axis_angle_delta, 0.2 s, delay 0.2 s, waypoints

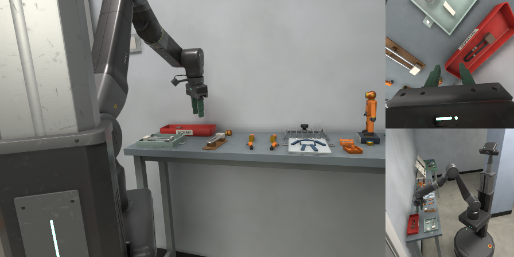R 505 -354 911, 17 -5 -98, 96 25 15, 43. Base. Camera -561 -142 1064, 97 -17 -20, -18 -98 -7

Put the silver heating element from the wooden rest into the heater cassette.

position: -8.3 -5.4 -1.2; rotation: -0.01 0.27 0.96 32.6
base: 0.0 0.0 0.0
